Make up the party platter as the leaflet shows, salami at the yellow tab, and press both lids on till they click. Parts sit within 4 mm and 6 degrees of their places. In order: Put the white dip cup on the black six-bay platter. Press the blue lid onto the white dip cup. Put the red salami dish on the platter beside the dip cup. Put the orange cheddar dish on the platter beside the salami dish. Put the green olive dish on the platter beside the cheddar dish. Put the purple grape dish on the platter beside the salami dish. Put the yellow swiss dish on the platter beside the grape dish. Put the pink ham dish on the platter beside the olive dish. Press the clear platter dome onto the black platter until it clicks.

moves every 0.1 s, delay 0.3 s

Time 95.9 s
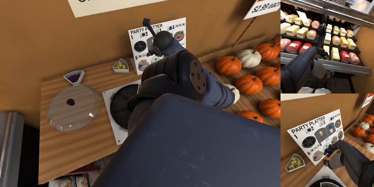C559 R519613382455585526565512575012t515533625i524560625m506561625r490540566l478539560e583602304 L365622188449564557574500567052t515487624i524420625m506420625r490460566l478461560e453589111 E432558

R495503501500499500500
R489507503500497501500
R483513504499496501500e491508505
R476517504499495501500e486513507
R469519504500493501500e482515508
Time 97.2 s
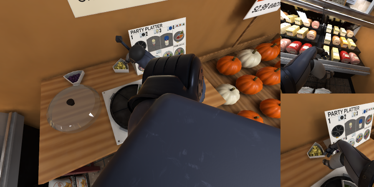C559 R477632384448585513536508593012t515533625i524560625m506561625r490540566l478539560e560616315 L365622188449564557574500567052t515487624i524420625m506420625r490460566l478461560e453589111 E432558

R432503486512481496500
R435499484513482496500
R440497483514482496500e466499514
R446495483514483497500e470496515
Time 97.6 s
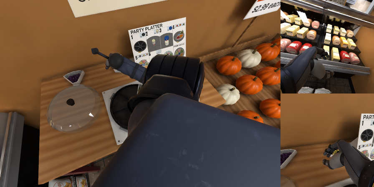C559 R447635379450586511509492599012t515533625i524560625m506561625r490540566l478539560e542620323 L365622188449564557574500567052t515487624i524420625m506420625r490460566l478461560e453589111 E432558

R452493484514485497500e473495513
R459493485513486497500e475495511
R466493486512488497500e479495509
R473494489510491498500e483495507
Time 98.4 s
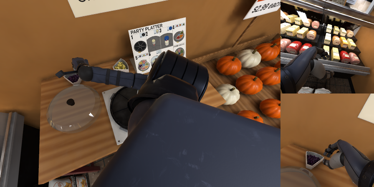C559 R410631368453585524468458585012t515533625i524560625m506561625r490540566l478539560e520617333 L365622188449564557574500567052t515487624i524420625m506420625r490460566l478461560e453589111 E432558

hold
hold
R496501504500501499500
R491503510501501498500
R483507518502502497500
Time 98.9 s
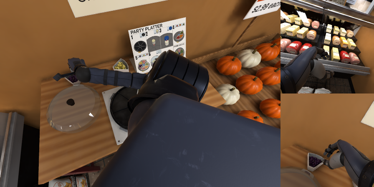C559 R408630367453584525466456583012t515533625i524560625m506561625r490540566l478539560e519616333 L365622188449564557574500567052t515487624i524420625m506420625r490460566l478461560e453589111 E432558

R475511526502503495500
R469516532502503494500
R466522536503504493500
R468528534503504493500e453486497
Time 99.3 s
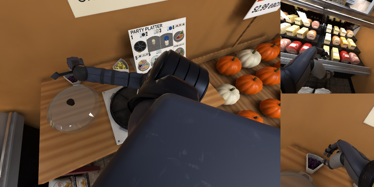C559 R402633373457586528466456583012t515533625i524560625m506561625r490540566l478539560e509615333 L365622188449564557574500567052t515487624i524420625m506420625r490460566l478461560e453589111 E432558

R472530529502503494500e456484495
R481524520502502496500e466487493
R489515511
R496507505501501500500
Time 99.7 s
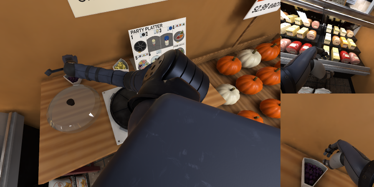C559 R389643388468589533466457583012t515533625i524560625m506561625r490540566l478539560e490609332 L365622188449564557574500567052t515487624i524420625m506420625r490460566l478461560e453589111 E432558

hold
R500500500
hold
R500501500
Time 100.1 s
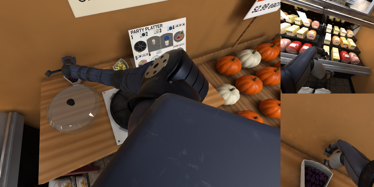C559 R384649393471589535466456583012t515533625i524560625m506561625r490540566l478539560e484607331 L365622188449564557574500567052t515487624i524420625m506420625r490460566l478461560e453589111 E432558

R500504500
R500508501
R499513502
R499517502500499500500
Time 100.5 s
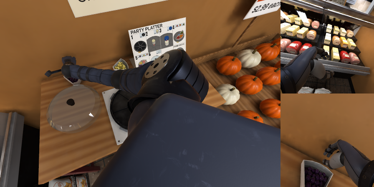C559 R384650393471589535466456583012t515533625i524560625m506561625r490540566l478539560e483607330 L365622188449564557574500567052t515487624i524420625m506420625r490460566l478461560e453589111 E432558

R499515501
R499510501
R499507501
R500506501
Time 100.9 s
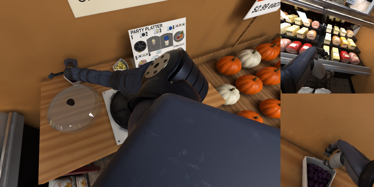C559 R384657394470589535466456583012t515533625i524560625m506561625r490540566l478539560e481607329 L365622188449564557574500567052t515487624i524420625m506420625r490460566l478461560e453589111 E432558

R500505502
R500504502
R499503502
R499503501500500499500
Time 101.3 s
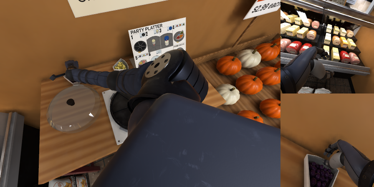C559 R384659394470589534466456583012t515533625i524560625m506561625r490540566l478539560e479606328 L365622188449564557574500567052t515487624i524420625m506420625r490460566l478461560e453589111 E432558

R500502500497500498500
R501502498493500497500
R502501498489500495500
R502501497486500494500t500497500
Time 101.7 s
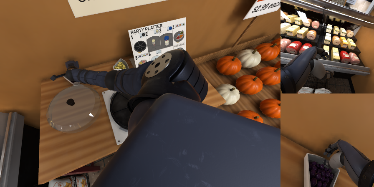C559 R383661395472590533465458584011t515534624i524560625m506561625r490540566l478539560e477605328 L365622188449564557574500567052t515487624i524420625m506420625r490460566l478461560e453589111 E432558

R502501497484500493500
R501502496483500493500
R501502496483500493500t500497500
R502502496484500493500t500497501
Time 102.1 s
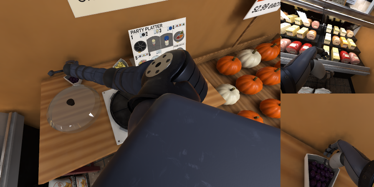C559 R384662393479597514462479590011t515534624i524560625m506561625r490540566l478539560e475601329 L365622188449564557574500567052t515487624i524420625m506420625r490460566l478461560e453589111 E432558

R502501497487500494500
R502500497491500496500t500497501i500496500m500496500
R501500496496500498500t500498500i500495500m500495500
R501501497i500495500m500495500
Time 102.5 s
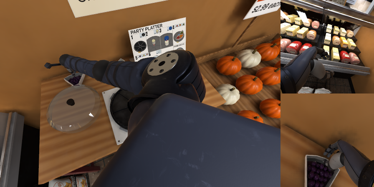C559 R385662390489599491462504592012t515533624i524560625m506561625r490540566l478539560e465589330 L365622188449564557574500567052t515487624i524420625m506420625r490460566l478461560e453589111 E432558

Ri500494500m500495500
Ri500495500m500495500
Rt500499501i500499500m500500499
Rt500508498i498497498m500498498r500500499l501500499
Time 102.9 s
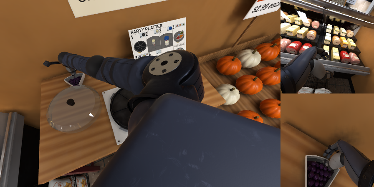C559 R386662389491599487462508592006t515533624i524554626m506555625r490540566l478539560e464587330 L365622188449564557574500567052t515487624i524420625m506420625r490460566l478461560e453589111 E432558

Rt502521492i497491495m499492495r500500497l501500497
Rt504532485i496486492m499486492
Rt504530485i497485492m499487492r500500497l501500497
Ri498484492m500487492r500500497l501501497
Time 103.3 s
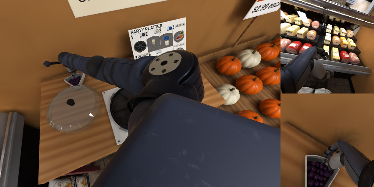C559 R386663389491599487462508592000t516538623i523550624m506551624r490540565l479539558e464587330 L365622188449564557574500567052t515487624i524420625m506420625r490460566l478461560e453589111 E432558

R500499500t505529485i500483492
Rt504529485i499483492r500500497l500500498
Rm500488493l500500498
Ri495485493r500501497l500500498
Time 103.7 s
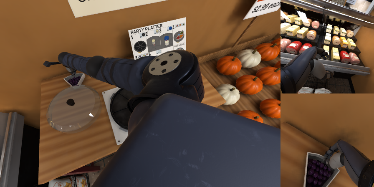C559 R386663389491599487462508592000t516539622i523550624m505550623r490540561l479540555e464588330 L365622188449564557574500567052t515487624i524420625m506420625r490460566l478461560e453589111 E432558

hold
hold
R500493500i495485492r500501498l500501499
R500484500
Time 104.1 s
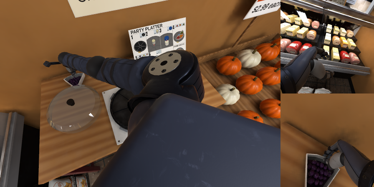C559 R386663389491599487462508592000t516539623i524550625m506550623r490541558l479540552e464588330 L365622188449564557574500567052t515487624i524420625m506420625r490460566l478461560e453589111 E432558

R502472499499499500500
R505462496499497500500t503530484i494487493m498487492r499501499l500501499
R511461489500493500500e531520513
R517465482500488500500e536520513
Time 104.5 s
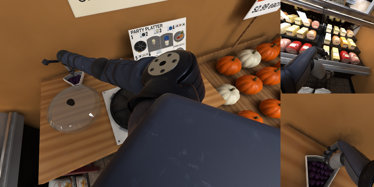C559 R386656388491599487461508592000t516538623i525548624m506551623r490542557l479540551e469593332 L365622188449564557574500567052t515487624i524420625m506420625r490460566l478461560e453589111 E432558

R526475473500482500500
R534484465500476500500
R540492460500473500500
R541496458499472501500
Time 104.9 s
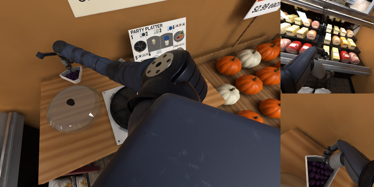C559 R393641381492599487446507584000t516538623i525548624m507551623r489543556l478541551e485602337 L365622188449564557574500567052t515487624i524420625m506420625r490460566l478461560e453589111 E432558

R541499458499471501500
R541500458499471500500
R541500458499472500500
R541500458499472501500
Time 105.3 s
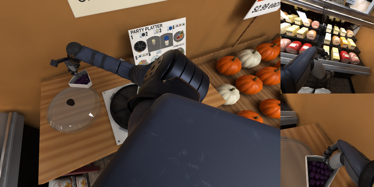C559 R411639363497599486417505555000t516538623i525548624m507551623r489543556l478541551e509610340 L365622188449564557574500567052t515487624i524420625m506420625r490460566l478461560e453589111 E432558

R540500458499471501500
R540500458499471501500
R541500458499472500500
R541500459499472500500t504530484
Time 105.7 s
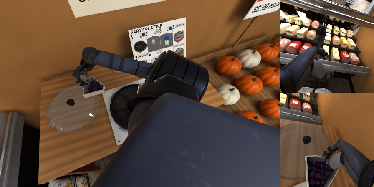C559 R429639344502599486401504515000t516538623i525548624m507551623r489543556l478541551e529608342 L365622188449564557574500567052t515487624i524420625m506420625r490460566l478461560e453589111 E432558

R540500459499472501500
R540500458498472501500
R540502458498472500500
R540505458499472500500
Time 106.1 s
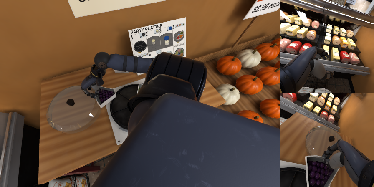C559 R447639325506599488404503473000t516538623i525548624m507551623r489543556l478541551e545602344 L365622188449564557574500567052t515487624i524420625m506420625r490460566l478461560e453589111 E432558

R539509460499473501500
R536513464498475501500
R527511472498481500500
R517505482499488499500
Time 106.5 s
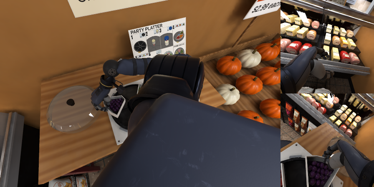C559 R465641307509599491424501436000t516538623i525548624m507551623r489543556l478541551e554596344 L365622188449564557574500567052t515487624i524420625m506420625r490460566l478461560e453589111 E432558

R509501491500494500500e501502497
R503500497500498500500e501502498
hold
Rt505530484i494486492
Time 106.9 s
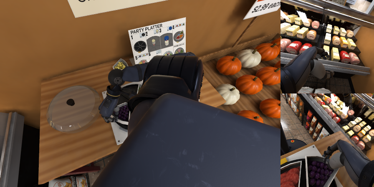C559 R473644298511599492439500421000t516538623i525548624m507551623r489543556l478541551e557595343 L365622188449564557574500567052t515487624i524420625m506420625r490460566l478461560e453589111 E432558

hold
hold
R500501501501503500500
R500502501502506500500
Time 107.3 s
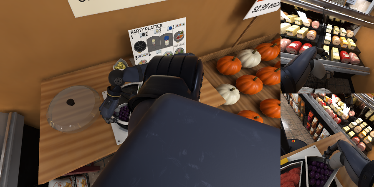C559 R473644298511599491439500421000t516538623i524549624m507551623r489543556l478541551e556595343 L365622188449564557574500567052t515487624i524420625m506420625r490460566l478461560e453589111 E432558

R500504501503508501500
R499507502502508502500
R501513503499505502500
R504518505497502503500
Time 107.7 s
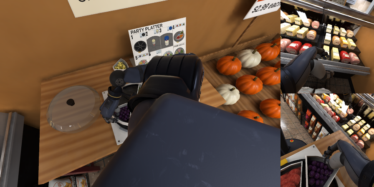C559 R473645298510599493433502426000t516538623i524549624m507551623r489543556l478541551e559595342 L365622188449564557574500567052t515487624i524420625m506420625r490460566l478461560e453589111 E432558

R505517507496501503500
R506512508497500503500
R505506507
R504503504
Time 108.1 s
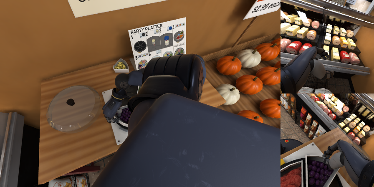C559 R474652300506599489429496430000t516538623i524549624m507551623r489543556l478541551e563594340 L365622188449564557574500567052t515487624i524420625m506420625r490460566l478461560e453589111 E432558

R502503501502500498500
R500504499504500496500m497486491
R498505497505500496500
R497505496505500496500
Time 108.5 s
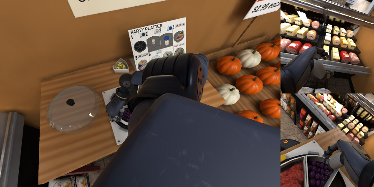C559 R476655302505599489429495429000t516538623i524549624m507551623r489543556l478541551e565593339 L365622188449564557574500567052t515487624i524420625m506420625r490460566l478461560e453589111 E432558

R497505496505500496500
R498505497505500496500
R499505498505500497500
R500504500504500498500
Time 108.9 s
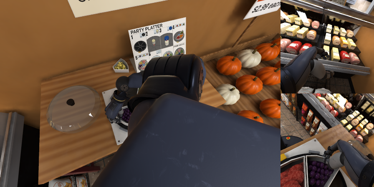C559 R475657301511599496429505429000t516538623i524549624m507551623r489543556l478541551e561597339 L365622188449564557574500567052t515487624i524420625m506420625r490460566l478461560e453589111 E432558

hold
hold
hold
hold
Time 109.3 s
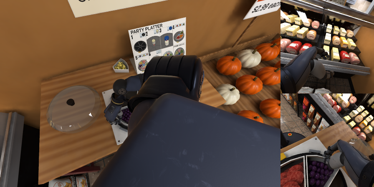C559 R475659301514599501430511430000t516538623i524549624m507551623r489543556l478541551e559599339 L365622188449564557574500567052t515487624i524420625m506420625r490460566l478461560e453589111 E432558

hold
R501500499
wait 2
Rt505523490i496489494m498489493
Rt502508497i498496498m499496498
Rt500499500i500501500m500501500
Rt499498500i500502500m500502500
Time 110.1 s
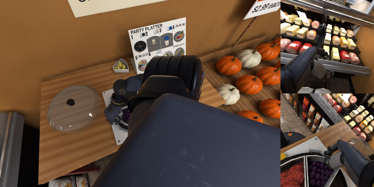C559 R475659301514599501430511430000t516538623i524549624m507551623r489543556l478541551e559599338 L365622188449564557574500567052t515487624i524420625m506420625r490460566l478461560e453589111 E432558

Ri500502500m500502500
hold
R500499500
R500493500
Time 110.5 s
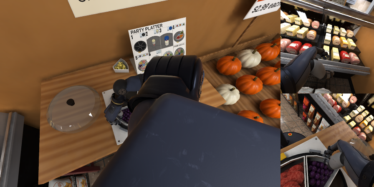C559 R475659301514599501430511430001t516536623i525551624m508553624r489543556l478541551e559599338 L365622188449564557574500567052t515487624i524420625m506420625r490460566l478461560e453589111 E432558

R500486501500501500500
R500474505499504500500i500501500m500501500
R500463511498509500500t500498501i500507501m500505501r500498503l501498502e507481510
R501464522497518500500i500507501m500506501r500498506l501498505e517477505
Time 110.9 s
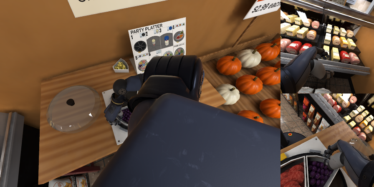C559 R475657301514599501430511430002t516536623i524552624m507554624r489543556l478541551e559598340 L365622188449564557574500567052t515487624i524420625m506420625r490460566l478461560e453589111 E432558

R502471533495527501500i500506501m499505501r501498506l500499504e528478494
R502482541494534502500r500500502l500501504e534491478
R503493547494538502500t500499500r500500502l500500504e533506465
R504499549495540503500i500501500r500500502l501499504
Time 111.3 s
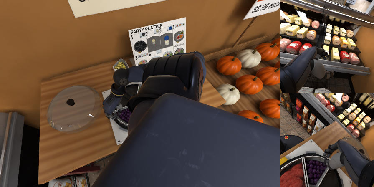C559 R475642308513599495417508445009t515534624i524558625m507559625r490540560l479539554e567589341 L365622188449564557574500567052t515487624i524420625m506420625r490460566l478461560e453589111 E432558

R504501548496541505500
R504502548496540506500r500500502
R504502548497540506500r500500502
R504501547498540506500
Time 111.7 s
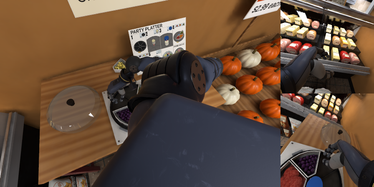C559 R476639327501598481400501499012t516533624i524560625m506560625r490540564l479539559e579594324 L365622188449564557574500567052t515487624i524420625m506420625r490460566l478461560e453589111 E432558

R504501546499540507500
R504502546500541507500
R504501545502541507500
R503501544503540507500
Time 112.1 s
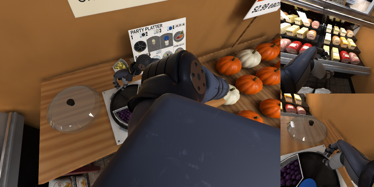C559 R477639348480596482418493556012t516533624i524560625m506560625r490540566l479539560e578605308 L365622188449564557574500567052t515487624i524420625m506420625r490460566l478461560e453589111 E432558

R502502544503540506500
R501502543504541505500e443534481
R500502543505541505500e453522499
R500502543506540504500e458514513
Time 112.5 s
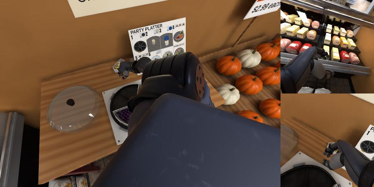C559 R478639368463593502466485593012t516533624i524560625m506560625r490540566l479539560e561622294 L365622188449564557574500567052t515487624i524420625m506420625r490460566l478461560e453589111 E432558

R500502544507540503500e456510521
R500504545508541502500e444509520
R498508544508540501500e434505519
R496517540507537500500e439499523
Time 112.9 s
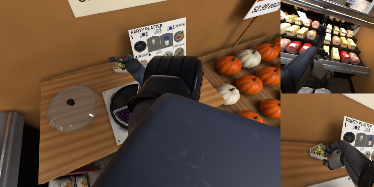C559 R479639389467589531526477594012t516533624i524560625m506560625r490540566l479539560e542629298 L365622188449564557574500567052t515487624i524420625m506420625r490460566l478461560e453589111 E432558

R496523535506533500500e446493526
R498520525505524499500
R499514515503514499500
R499507507502506499500
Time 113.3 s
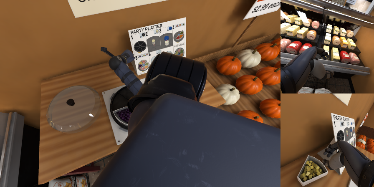C559 R480644408490584553573470562012t516533624i524560625m506560625r490540566l479539560e516629309 L365622188449564557574500567052t515487624i524420625m506420625r490460566l478461560e453589111 E432558

hold
hold
hold
hold
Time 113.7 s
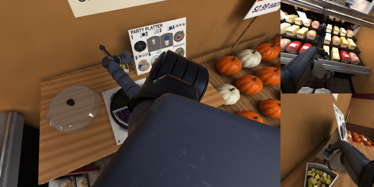C559 R480649414501582558583467546012t516533624i524560625m506560625r490540566l479539560e509627312 L365622188449564557574500567052t515487624i524420625m506420625r490460566l478461560e453589111 E432558

hold
R500501500
hold
hold
R500504500
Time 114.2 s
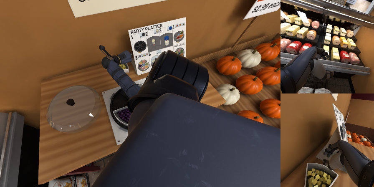C559 R480649414501582558582467546012t516533624i524560625m506560625r490540566l479539560e509627312 L365622188449564557574500567052t515487624i524420625m506420625r490460566l478461560e453589111 E432558

R500509500500501501500
R500516500
R500519500499500500500
R501517500
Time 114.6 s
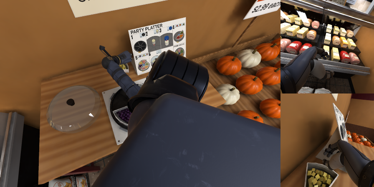C559 R480651414501582558583467546012t516533624i524560625m506560625r490540566l479539560e509627312 L365622188449564557574500567052t515487624i524420625m506420625r490460566l478461560e453589111 E432558

R501511500
R501508501
R501506501
R502504501
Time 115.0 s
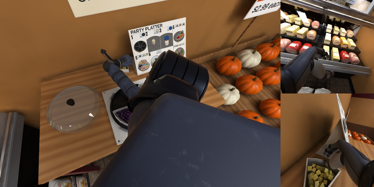C559 R480658414501582557583468545012t516533624i524560625m506560625r490540566l479539560e509627312 L365622188449564557574500567052t515487624i524420625m506420625r490460566l478461560e453589111 E432558

R502504501
R502504501
R501503500500500501500
R499502499498500504500
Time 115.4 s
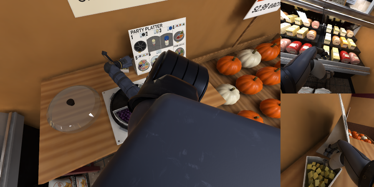C559 R480661415501582557583468545012t516533624i524560625m506560625r490540566l479539560e509627312 L365622188449564557574500567052t515487624i524420625m506420625r490460566l478461560e453589111 E432558

R496502498496500507500t499499501
R493502496494500511500
R491502495492500514500t498498501
R490502495491500516500t498497501e504499503
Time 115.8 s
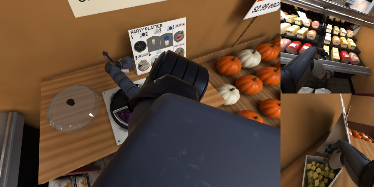C559 R480662415497583556584472546010t516535623i524560625m506560625r490540566l479539560e509627311 L365622188449564557574500567052t515487624i524420625m506420625r490460566l478461560e453589111 E432558

R490502495491500516500e508499506
R493502496493500512500t498496501
R495502497495500508500t499498500i499496500m500497500
R495501498497500505500t499499500i499495500m500496500
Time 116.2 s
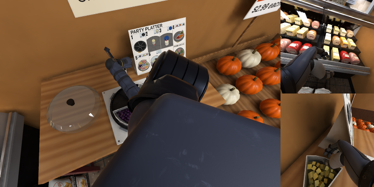C559 R476662412479586546588496548010t515535624i524560625m506560625r490540566l479539560e510627312 L365622188449564557574500567052t515487624i524420625m506420625r490460566l478461560e453589111 E432558

R495500499i500495500m500496500
Rt500499500i500495500m500496500
Ri500495500m500496500
Ri500496500m500496500
